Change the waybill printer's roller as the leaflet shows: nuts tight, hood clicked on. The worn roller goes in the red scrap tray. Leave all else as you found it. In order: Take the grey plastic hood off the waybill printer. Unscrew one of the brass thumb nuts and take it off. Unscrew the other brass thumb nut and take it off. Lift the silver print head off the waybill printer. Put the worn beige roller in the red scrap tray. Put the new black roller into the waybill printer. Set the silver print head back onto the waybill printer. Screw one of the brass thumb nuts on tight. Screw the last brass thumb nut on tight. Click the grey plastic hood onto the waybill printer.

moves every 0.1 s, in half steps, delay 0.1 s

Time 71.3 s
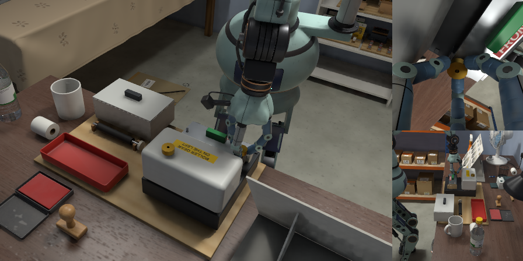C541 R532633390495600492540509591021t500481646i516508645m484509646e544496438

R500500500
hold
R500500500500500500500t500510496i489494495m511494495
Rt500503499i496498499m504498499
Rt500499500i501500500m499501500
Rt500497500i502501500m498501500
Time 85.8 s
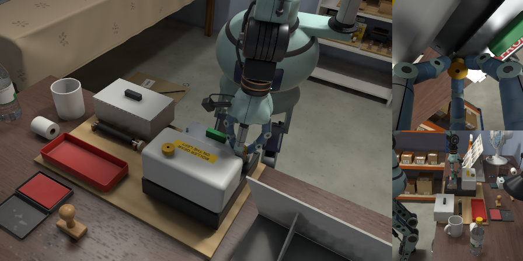C541 R532633390496600493534509594021t500481647i517509646m484509646e544496438

R500500500t500510495
Rt500507497i492496497m508495496
Rt500502499i497499499m503498499
Rt500499500i501500500m499501500
Rt500497500i503502500m497502500
Rt500497500i503502500
Rm498501500
Rt500498500i500501500
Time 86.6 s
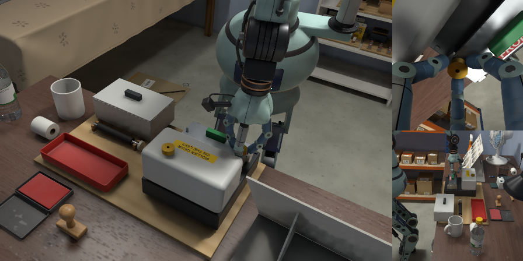C541 R532633390496600492534509593027t500478647i519510646m482511646e544496438

hold
R500500500500504500500
R500496500498530498500
R500494500497560494500
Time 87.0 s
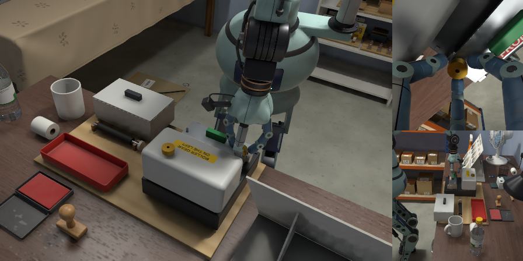C541 R532633390496600492538509592030t500476647i520511646m481511647e544496438

R500492500497586492500
R500492500495606491500
R500494500495616491500
R500498500495616491500
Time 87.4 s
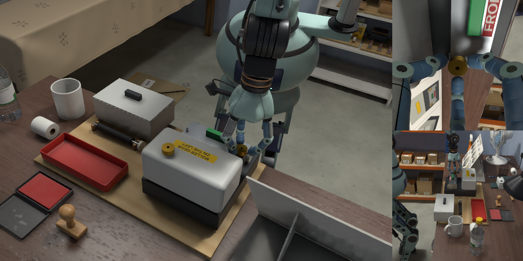C541 R532631390496600492588507546030t500476647i520511646m481511647e544495439

R500500498495618491500
R500500500495618491500
R500500500495620491500
R502500500495616491500
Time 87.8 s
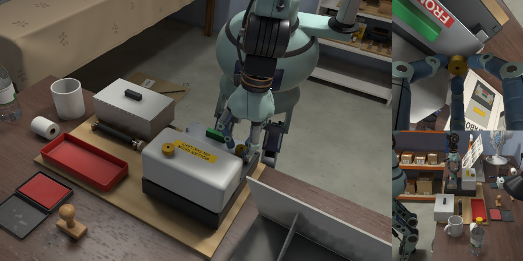C541 R532631390496600492592501460030t500476647i520511646m481511647e544495439

R500500500495618491500
R500500500495616491500
R500500500495618489500
R500500500495618489500
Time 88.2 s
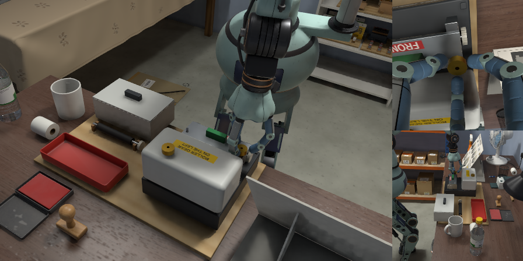C541 R532631390495600492527494404030t500476647i520511646m481511647e544495439

R500500500495616491500
R500500500495616491500
R500500500495618491500
R500500500495618491500
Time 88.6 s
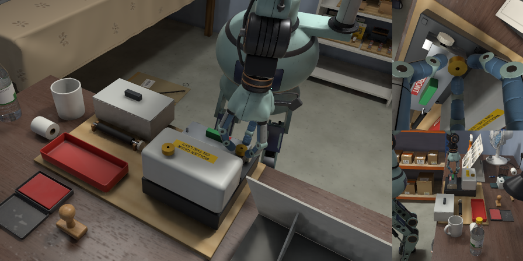C541 R532631390496600492434491425030t500476647i520511646m481511647e544495439

R500500500495616491500
R500500500495618491500
R500504500495618491500
R500508500495612491500
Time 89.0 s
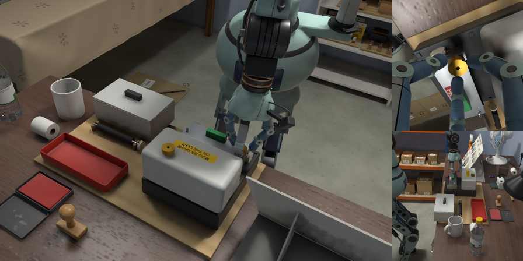C541 R532631390496600493400495493029t500476647i519511646m481511647e544495439

R500508500495598493500i501501501
R500508500495576494500
R500506500498544496500
R500502500
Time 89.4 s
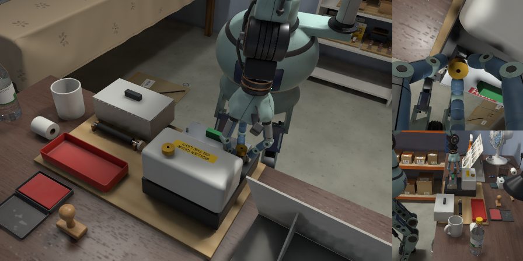C541 R532633390496600492418501557030t500476647i520512647m481511647e544496438

hold
hold
Rt500506500i495497500m504498500
hold
Rt500506500i495497500m504498500
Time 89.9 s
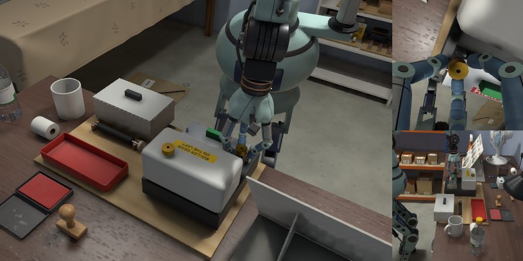C541 R532633390496600492418501557025t500480647i518510647m482510647e544496438

Rt500502499i498499499m502499499
Rt500507497i492495496m508496496
Rt500511494i486492492m514492492
Rt500514493i482490490m517490491
hold
R500498500500484502500
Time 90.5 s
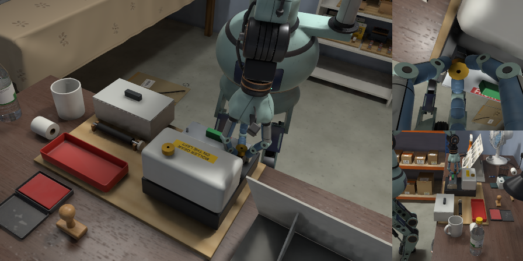C541 R532633390496600492418501557021t500483646i517509647m484509646e544496438

R500498500502456504500
R500498500503426506500
R500498502505402507500
R500498502505388509500i485489491m518492491
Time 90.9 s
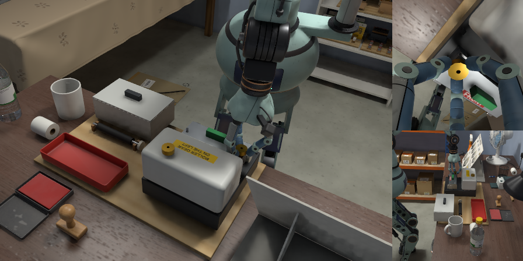C541 R532633390496600492402497520021t500483646i515511647m483508646e544496438

R500500500505384509500
R500498500505384509500
R500498500505382509500
R500498500505382509500
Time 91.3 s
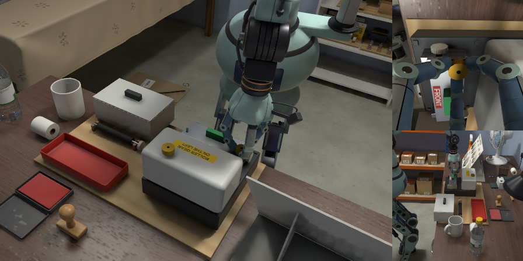C541 R532633390496600493422492438021t500483646i515511646m482509647e544496438

R500498500505382509500i485488491m519493490
R500498498505382509500
R500498498505384509500
R500498498503382510500
